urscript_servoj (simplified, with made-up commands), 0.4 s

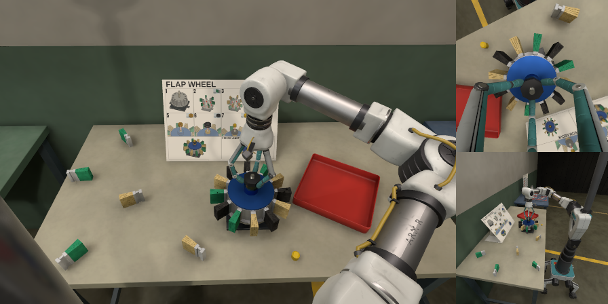R joints 109 51 -92 102 -79 97 -165, 503 -187 155, 0 0 -100, 81 59 0, 42, tips 0 -27 199, 24 14 199, -23 14 199. Torso joints 294. Base. Camera -1 -86 752, 72 -4 -69, -5 -100 1
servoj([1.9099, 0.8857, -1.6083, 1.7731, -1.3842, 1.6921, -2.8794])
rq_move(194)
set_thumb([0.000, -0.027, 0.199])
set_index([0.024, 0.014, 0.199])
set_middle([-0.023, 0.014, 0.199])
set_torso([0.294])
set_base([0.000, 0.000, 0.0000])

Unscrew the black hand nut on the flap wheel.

servoj([1.9152, 0.8823, -1.6139, 1.7708, -1.3831, 1.6947, -2.7287])
rq_move(214)
set_thumb([0.000, -0.025, 0.198])
set_index([0.022, 0.012, 0.199])
set_middle([-0.022, 0.012, 0.198])
